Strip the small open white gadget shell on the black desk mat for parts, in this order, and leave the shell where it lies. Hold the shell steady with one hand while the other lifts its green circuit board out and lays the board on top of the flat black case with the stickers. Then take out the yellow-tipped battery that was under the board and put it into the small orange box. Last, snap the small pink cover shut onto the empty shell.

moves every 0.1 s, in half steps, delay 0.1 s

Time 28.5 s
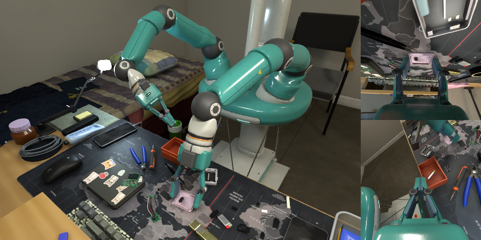C533 R486604403565555448424539447000e478540491 L497623346477589460587500451053e563555415

R519490479509506463500 L508424523497528493500
R525486476512506455500 L515434545496554488500
R526486474514502449500 L519444556495568487500
R526486474513500448500 L522456562492574487500
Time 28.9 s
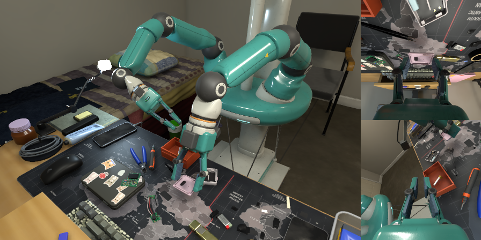C533 R490602399575541448435560453020e477548487 L498610350474589463575495434053e568545417

R526486477511498446500 L524464566489576487500
R524484480511496446500 L529464570488574489500
R522484483511494449500 L531464571485574490500
R519486487509492453500 L532464572484574491500
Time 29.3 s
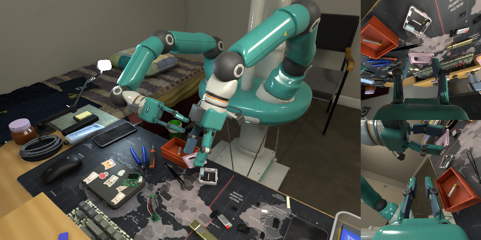C533 R495600393587514452464584460020e477563479 L503602364464589473529483406053e579530422

R517488493506492460500 L536466574483574493500
R516490494505492472500 L536468574481570496500
R525490489502496487500 L531474564482560497500
R539490483 L524480549487546498500
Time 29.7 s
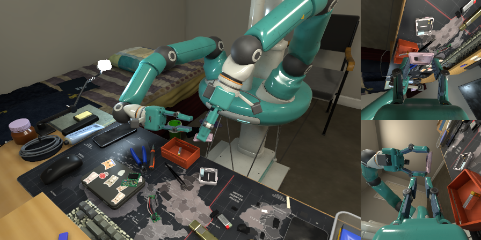C533 R498598391590491458492593464020e479576474 L511595379456588482477470407053e591519428

R546492481498500499500 L515488528493526500500
R542492483
R525496489
hold
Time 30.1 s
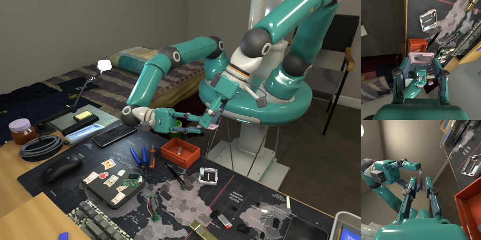C533 R507596387590489459495593463020e483574471 L514592386453587486458464417053e597515432

R502498501
hold
R502496501500500500480
hold
R500498503500500503500
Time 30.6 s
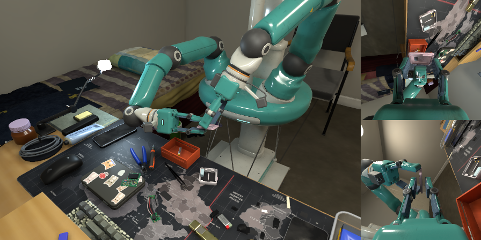C533 R508596387590489459495593463020e483574471 L514593386453587486458464417053e596515432

hold
hold
hold
L502498501500500500517
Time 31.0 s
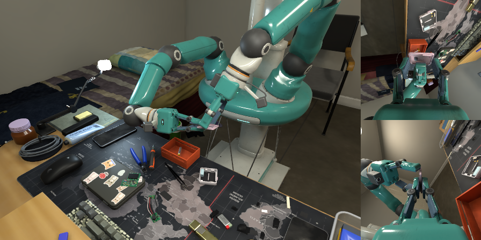C533 R508597387590490458494593464005e483573471 L514593386453587486458464417053e596515432

hold
hold
L500496500
hold
